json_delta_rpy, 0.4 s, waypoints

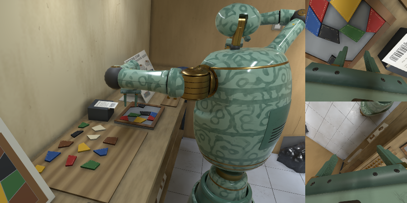R 307 -362 311, 0 0 -100, 0 100 0, 110. L 557 181 66, 1 0 -100, 55 83 1, 46. Base. Camera -384 827 585, 69 -60 -40, -64 -77 4

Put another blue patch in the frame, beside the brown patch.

{"right": {"position": {"x": -0.2, "y": -0.1, "z": 0.1}, "rotation": {"roll": -0.1, "pitch": -0.1, "yaw": 0.0}}, "left": {"position": {"x": -74.5, "y": 95.1, "z": 0.5}, "rotation": {"roll": -0.2, "pitch": 0.6, "yaw": 32.5}, "grip": 0.50}, "base": {"forward": 0.0, "left": -0.1, "turn_left": 0.0}}
